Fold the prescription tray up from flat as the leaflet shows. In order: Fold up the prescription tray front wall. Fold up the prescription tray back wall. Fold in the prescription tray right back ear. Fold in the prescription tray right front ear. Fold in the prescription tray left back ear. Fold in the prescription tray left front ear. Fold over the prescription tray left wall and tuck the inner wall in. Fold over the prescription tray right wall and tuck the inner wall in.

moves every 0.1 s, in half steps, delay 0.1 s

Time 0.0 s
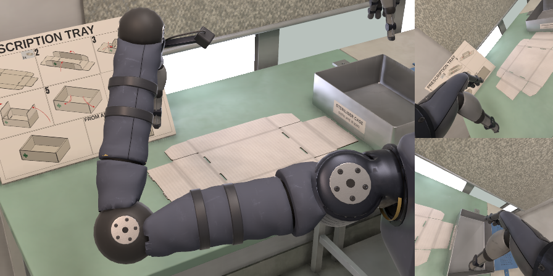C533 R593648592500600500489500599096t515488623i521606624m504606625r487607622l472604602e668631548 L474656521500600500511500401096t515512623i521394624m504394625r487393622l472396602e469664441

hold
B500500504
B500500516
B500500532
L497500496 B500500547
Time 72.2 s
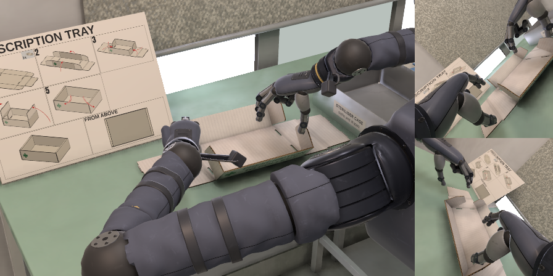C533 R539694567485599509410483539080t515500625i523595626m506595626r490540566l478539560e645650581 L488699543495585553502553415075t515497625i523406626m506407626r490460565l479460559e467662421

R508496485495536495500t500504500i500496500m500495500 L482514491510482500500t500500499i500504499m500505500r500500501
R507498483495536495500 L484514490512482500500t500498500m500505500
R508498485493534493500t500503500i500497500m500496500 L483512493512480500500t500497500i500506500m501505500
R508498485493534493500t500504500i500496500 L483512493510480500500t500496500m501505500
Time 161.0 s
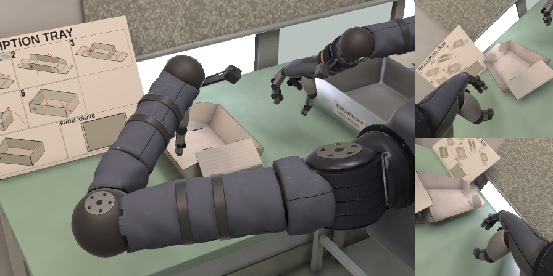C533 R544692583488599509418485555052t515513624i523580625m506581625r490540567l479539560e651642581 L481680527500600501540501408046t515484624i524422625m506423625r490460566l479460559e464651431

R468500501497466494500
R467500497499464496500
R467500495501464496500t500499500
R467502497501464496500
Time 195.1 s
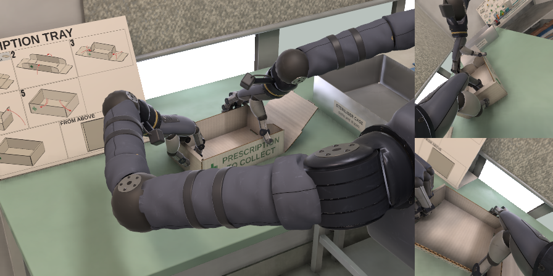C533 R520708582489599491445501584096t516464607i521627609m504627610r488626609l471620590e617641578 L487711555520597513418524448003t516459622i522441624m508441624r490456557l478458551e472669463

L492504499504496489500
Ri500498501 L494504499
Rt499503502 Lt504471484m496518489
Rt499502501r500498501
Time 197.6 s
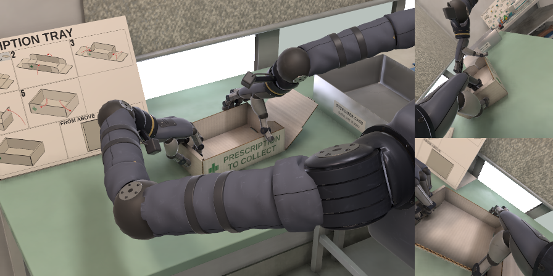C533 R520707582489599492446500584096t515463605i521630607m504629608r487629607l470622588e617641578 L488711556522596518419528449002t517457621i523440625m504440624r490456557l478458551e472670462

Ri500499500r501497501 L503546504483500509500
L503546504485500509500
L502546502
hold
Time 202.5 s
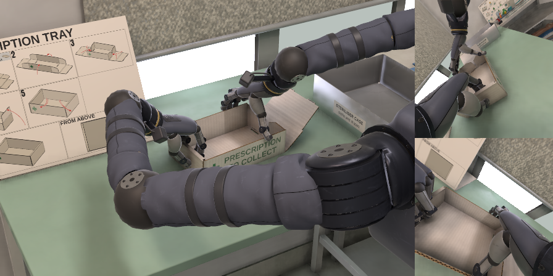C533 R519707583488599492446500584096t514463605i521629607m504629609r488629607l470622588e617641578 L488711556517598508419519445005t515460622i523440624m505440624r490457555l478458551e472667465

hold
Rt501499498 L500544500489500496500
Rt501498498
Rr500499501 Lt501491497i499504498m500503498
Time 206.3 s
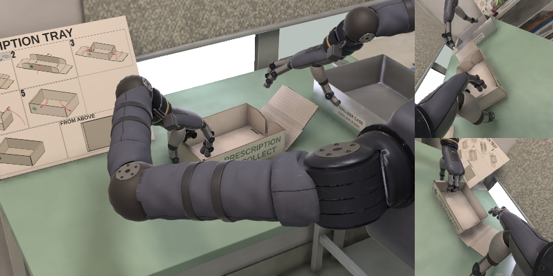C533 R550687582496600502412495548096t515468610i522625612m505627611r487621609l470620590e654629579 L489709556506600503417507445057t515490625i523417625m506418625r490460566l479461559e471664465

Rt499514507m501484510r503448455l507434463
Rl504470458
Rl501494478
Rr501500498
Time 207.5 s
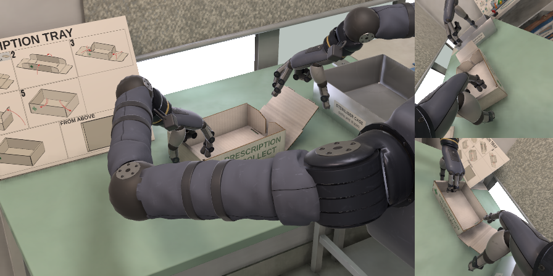C533 R550687582496600502412495548096t515487623i524606624m506606625r490540566l479539560e654639580 L489709556506600503417507445057t515490625i523417625m506418625r490460566l479461559e471664465

hold
R505502505t500503501i500497501m500497500 L500462500
R510502511500500502500t500505502i500496501m500496500 L505430505t500497500i500502500m500502500
R512502512t500509502i500498500m500499500 L529444530499500504500t500494500i500503500m500503500e504468534
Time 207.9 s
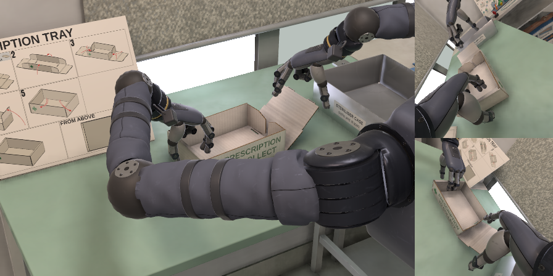C533 R551687583496600502412495548096t515489623i524605625m506605625r490540566l479539560e655638580 L489703556506600503417507445057t515489625i523417625m506418625r490460566l479461559e471662465

R514502512502502502500t500515502i500496501m500496500r500500498l500500498 L558482553495500507500t500497500i500503500
R512504514502502502500t500503501m500499500r500501500l501500500 L561512559493500507500t500495499i500503500m500503500
R511504514501500504500t500509502i499493502m500494500r500500499l500500499 L549532549495500507500t501486498i500508500m500507499r500500497l500500498
R510504512t500495499i500497500m500497500r500500501l500500501 L525554526t500501500i500501500m500501500r500499500l500500501
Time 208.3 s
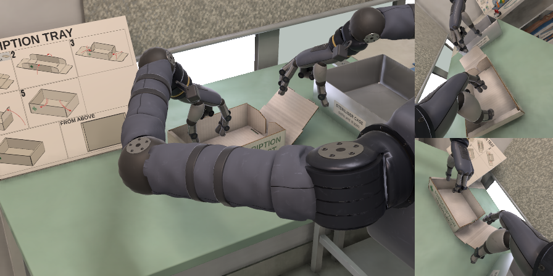C533 R553688585494600504413493548086t515500626i524601626m506602625r490540565l479539559e658639579 L498700565502600500417502445049t515485625i523420625m506421625r490460566l479461559e474658476

R510502511502502502500t500497498i500498499m500495500 L507568507m500498500r500500501l500500501
R510500511502502502500t500496498i500499499m500495500 L500566498
R512502512t499501499i500497499m500495500 L500552498t500503500
R512502514500500502500t499504500i500495500m500495500 L502538500e504512499
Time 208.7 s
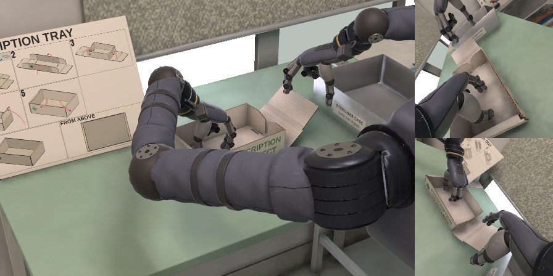C533 R555688588492600505413491549083t516497625i524596625m506595625r490540566l478539560e661640579 L501714568501600499417500444049t515485624i523422625m506421625r490460566l479461560e478664479

R512502512t500505500i500495500m500495500 L502530500e502506502
R512502512502502502500t500505500i500495500m500495500 L500524498
R509506515502502502500t500504500i500495500m500495500 Li501499500
R507506517500500502500t500504500i500495500m500496500 Lm500500501
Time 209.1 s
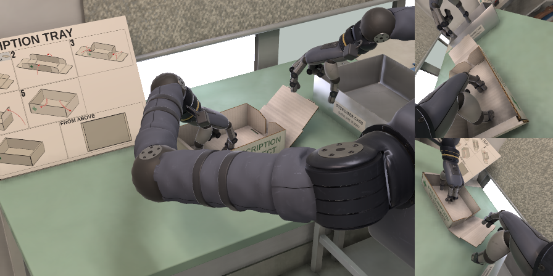C533 R559688591491599506414489549071t515503625i523589625m506589625r490540566l478539560e664641578 L502717568500600500417500444051t515487624i523422625m506421625r490460566l479461560e478665479

R509504517500500502500t500504500i500495500m500495500 Lt500497501i501498501
R511504514t500504500i500496500
R509504515500502502500t500504500i500495500m500495500 Lt499496500
R507504517500502502500t500504500
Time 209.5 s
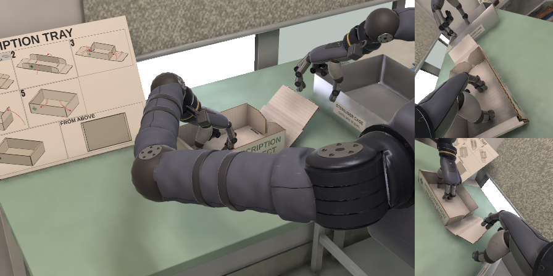C533 R561689594489599506414488549061t515508625i523584625m506584625r490540566l478539560e667642577 L502716568500600500417500444050t515487625i524422625m506421625r490460566l479461560e478665480

R509504517t500504500i500495500m500495500 L498524498i500497500
R509504517502500502500t500504500 Lt499495500
R509504515t500504500i500495500m500495500 Li500497500
R509504517500500502500t500504500 Li501497500
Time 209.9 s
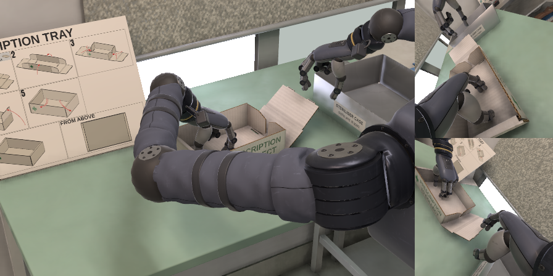C533 R563690596488599507414486550052t515512625i523579625m506579625r490540566l478539560e670642576 L502716568500600500417500444050t515487624i524422625m506421625r490460566l479461560e478665479

R509504515500502502500t500504500 Li501497500
R504504510t500504500 Lt499494500
Rt500505499i500497499m500497499
Rt500502500i500499500m500499500
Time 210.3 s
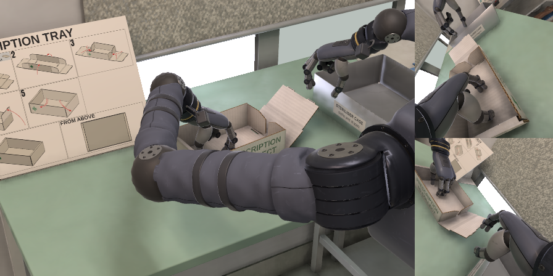C533 R565690598487599508415484550043t515517624i523575625m506576625r490540566l478539560e672643575 L502716568500600500417500444051t515487625i524420625m506421625r490460566l479461560e478665480

hold
Lt498493500i499499501m499500501
Ri500501500
R497504505
R493504507 Lt499493499i500499500
Lt499493499
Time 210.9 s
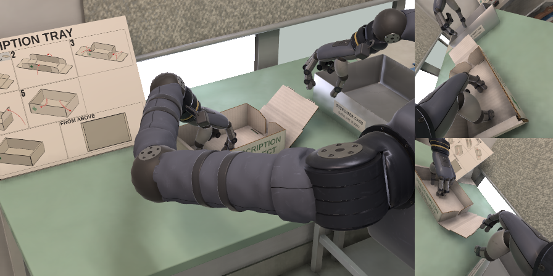C533 R565690598487599508415484550041t515518625i523575625m506575625r490540566l478539560e672643575 L502716568500600500417500445051t515486625i524420626m506421626r490460566l479461560e478665479

Li500500499
Lt499492499
hold
R499508506500500502500 Li500501500m501500500
R511530514506502509500 Lt499491499
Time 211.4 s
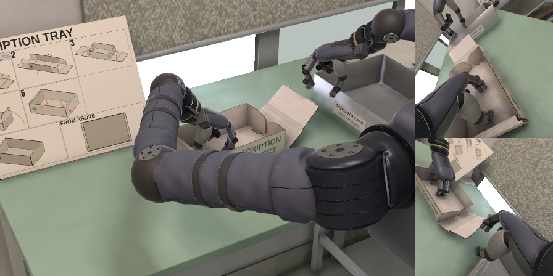C533 R564690599487599508415484550042t515518625i523575625m506575625r490540566l478539560e671643575 L502716568500600500417500445051t515487624i524420625m506421625r490460566l479461560e478665479

R521554519509504515500
R519562515507496515500
R507558507504486510500m500501500 Lt499491500
R494538503503474504500 Lm500500501
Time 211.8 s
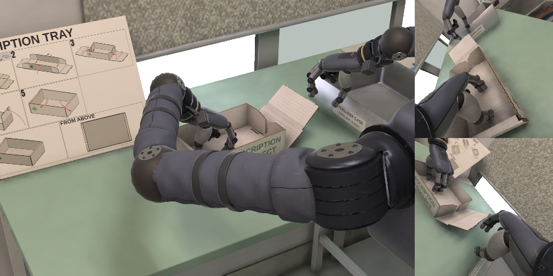C533 R567699601478597513417475549042t515518625i523575625m506575625r490540566l478539560e677648572 L502717568500600500417500444050t515486624i524421625m507421625r490460566l479461560e478665479

R488516502500466500500e493480505
R485504505500464500500e484468511 Lt499492500i500501501
R485504505500464500500
R485504505500464500500i501501500
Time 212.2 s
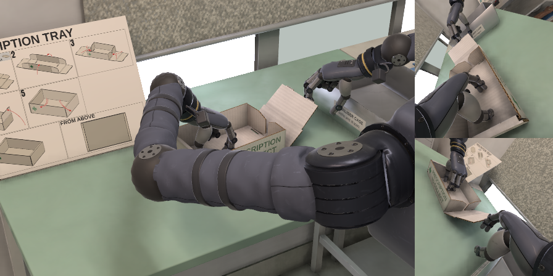C533 R566703601474596508408473529042t515518625i523575625m506575625r490540566l478539560e676646573 L502716568500600500417500444049t515485624i524421625m507421625r490460566l479461560e478665480

R484500503500464500500t500499500m500501500
R475490496500464500500i501502500
R466478489500464500500t500498500i500502500m500502500 Lt499493499
R457466485500464500500i500502500
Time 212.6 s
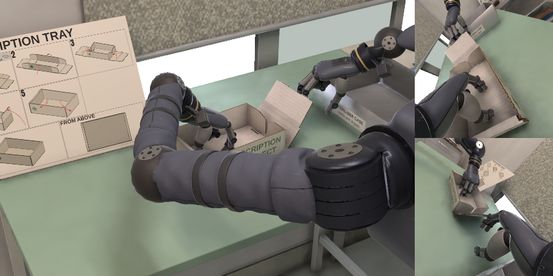C533 R562703601473596502404473504043t515518625i524576625m506576625r490540566l478539560e671648575 L502716568500600500417500444049t515485625i524421626m507421625r490460566l479461560e478665479

R452462482498464500500t500497500i500503500m500503500 Lt499493499i500500499
R446468479500464498500i500503500e434496519
R441478477501466496500t500497500i500504500m500502500e426492518 Lm499500500
R439486476501470496500e425496514 Lt499495499
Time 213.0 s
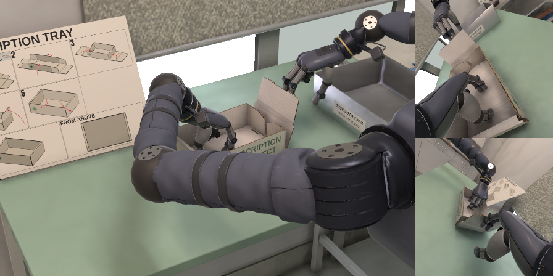C533 R553695596474596494406473478049t515515625i524579625m506579625r490540566l478539560e660649578 L502716568500600500417500444048t515484624i524421625m507421625r490460566l479461560e478665479

R441496475499472496500t500498500m501503500e425502511 Lt499495500
R444508479500472498500
R448520482500472498500i500499500m501503500 Lt500495500i500500501m500500501
R455532483502478498500m500503500
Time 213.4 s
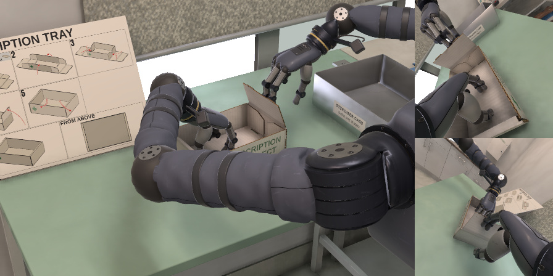C533 R541693590478597489413475458052t515513625i524581625m506579625r490540566l478539560e644649581 L502717568500600500417500445048t514484624i524421625m506421625r490460566l479461560e478665480

R461540484501484496500t500501500i500500501m499500500 Lt500495500i500499501
R472542488503490493500t501506499i500499500m500497499r500500499l501500499 Lt500495500
R479542493507496491500t501512499i500496500m500495499r500500497l501500498
R485540496512500484500t501520497i499492499m500490498l501500497 Lt500496500
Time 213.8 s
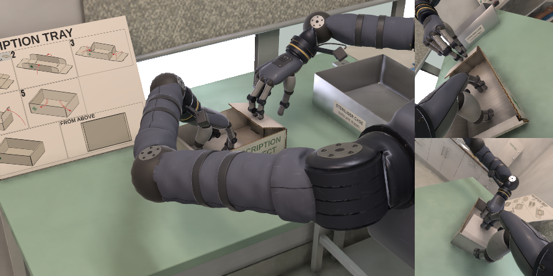C533 R533700586482598488419478446050t515514624i524578625m506580625r490540566l479539559e632653580 L502716568500600500417500445048t515484624i524422626m506421625r490460566l479461560e478665480

R489536498514500477500t501519497i499491499m500489499r500500497
R492530499518500473500t499495501i500501500m500500501r500500502l500500502e461466498 Li500498500
R491528497519500470500i501503501m500503502r500500502l500500502 Lt500496500
R492526499521500468500t499492501
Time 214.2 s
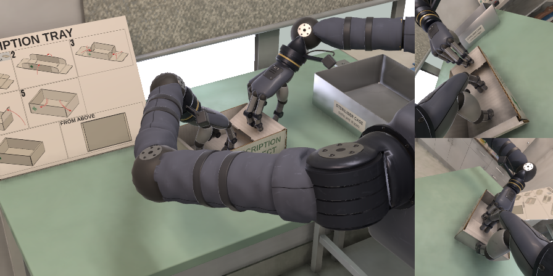C533 R532706586497600498417496445031t515524624i523571625m506571624r490540563l479539557e625649579 L502716568500600500417500444048t514485624i524422626m506422625r490460566l479461560e478665480

R494520503521500468500t500497501i500500501m500502502r500500501l500500501 Lt501497500
R499518504521500468500t500501500i500499500r500500501 Li500498500
R498518502519500468500
R494516501519502468500m500499500 Lt501498500
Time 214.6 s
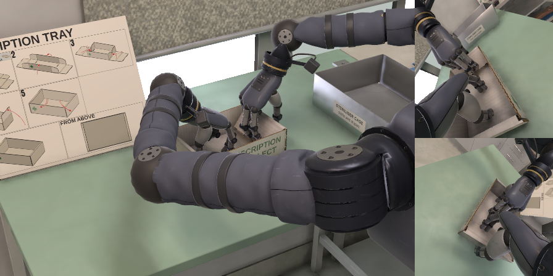C533 R532710585519597513419523446042t515518625i524574626m506576626r490540566l479539559e615643577 L502716568500600500417500445048t515484624i524421625m506421625r490460566l479461560e478666480

R494516501519500470500t500505500i500499500
R497512505513500482500t500506500m500498499
Rt501507499i500496500m500495499 Lt501499501
R501506506t501509498i500496499m500494498r500500499l500500499
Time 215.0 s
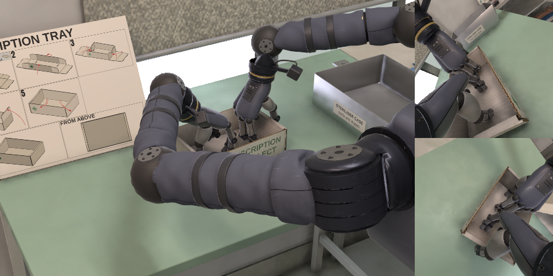C533 R532712586538589525426545451039t515520625i524573626m506575626r490540566l479539559e605640573 L502716568500600500417500445048t515484624i524421625m506421625r490460566l479461560e478666480

R501506506t501510498i499494499m500493499r500501498l500501498
R501506504t500509499i499494499m500494499r500500497 Lt501499500
R501504504t500508499i499494499m500494499r500500498l500501498 Lm500499501
R503504506t500510498i499494499m500493498r500500498 Lm500499501
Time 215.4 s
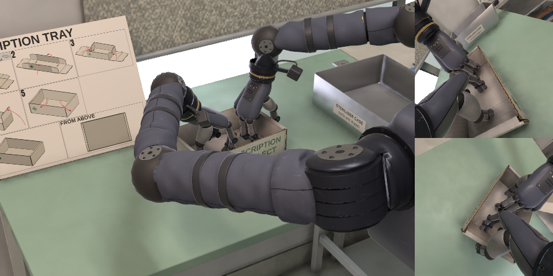C533 R532712586538589525426545451032t516525624i523570625m506573625r490541564l478540558e605640573 L502716568500600500417500445049t515485625i524420625m506422625r490460566l479461560e478665480

R503506506t500511498i499493499m500491498l501500498 Lt501500500
R505506505t500512497i499492498 Lm500498501
R505506507498500500500t500512497i499491498m499490497r500501499e502492502
R508504509493500509500e522498511
